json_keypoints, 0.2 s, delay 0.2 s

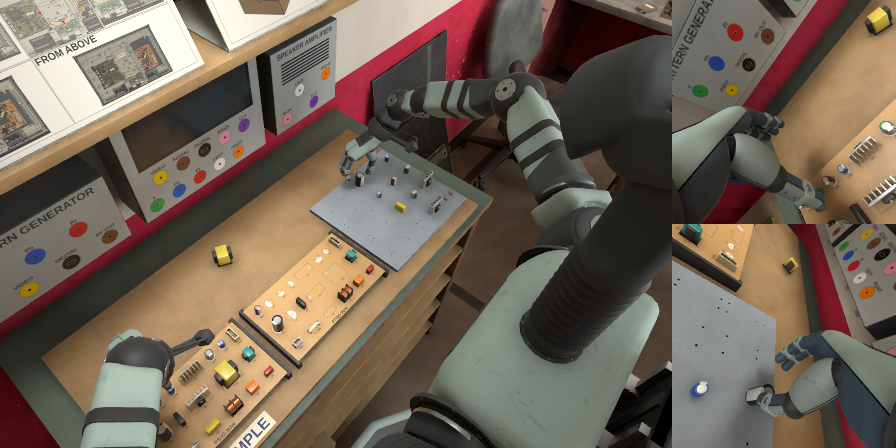R 582 -341 76, 0 0 -100, 52 86 0, 39, tips 12 13 104, 20 65 105, 6 65 105, -8 34 55. L 508 301 157, 0 0 -100, -100 0 0, 81, tips 13 10 103, 18 -89 104, 3 -89 105, -11 -90 102. Base. Camera 93 338 904, 40 -49 -78, -75 -66 3
{"right": {"points": [582.6, -341.5, 196.1, 567.1, -366.6, 76.1, 597.5, -316.1, 76.1], "thumb": [12.2, 13.5, 104.1], "index": [19.7, 65.0, 105.1], "middle": [5.6, 65.1, 105.1], "ring": [-8.3, 34.0, 55.3]}, "left": {"points": [508.2, 300.6, 276.5, 457.8, 300.8, 156.6, 558.4, 300.8, 156.5], "thumb": [12.6, 10.3, 103.3], "index": [17.8, -89.0, 104.3], "middle": [3.4, -89.5, 105.3], "ring": [-10.6, -90.1, 102.1]}, "base": [0.0, 0.0, 0.000]}

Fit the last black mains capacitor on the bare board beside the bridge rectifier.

{"right": {"points": [586.4, -356.9, 193.2, 570.8, -382.9, 73.4, 600.4, -331.7, 73.0], "thumb": [12.8, 13.6, 104.4], "index": [19.4, 65.2, 105.1], "middle": [5.7, 65.1, 105.2], "ring": [-8.3, 34.0, 55.4]}, "left": {"points": [508.1, 300.4, 276.7, 457.7, 300.7, 156.7, 558.3, 300.7, 156.6]}, "base": [-0.2, 0.0, 0.000]}
